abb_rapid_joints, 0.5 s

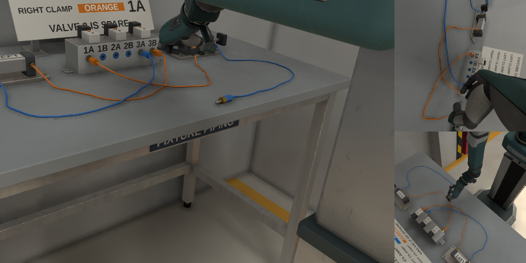R joints 18 61 124 -56 -69, 517 -174 87, 29 -68 -67, 84 51 -16, 15, tips 17 26 106, 17 68 108, 6 44 74. Torso joints 818. Camera -226 462 358, 66 -62 -43, -65 -76 9
MoveAbsJ [17.8,61.2,123.6,-55.8,-69.2], vmax, fine, tool0;
g_MoveTo 14.9;
Set_thumb [17.4,25.8,106.2];
Set_index [17.2,67.8,107.6];
Set_middle [6.4,43.7,74.1];
Set_torso [817.6];

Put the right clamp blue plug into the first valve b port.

MoveAbsJ [21.1,67.7,129.0,-78.6,-52.6], vmax, fine, tool0;
g_MoveTo 15.0;
Set_thumb [17.1,25.6,106.6];
Set_index [17.3,67.7,107.7];
Set_middle [6.3,43.1,73.8];
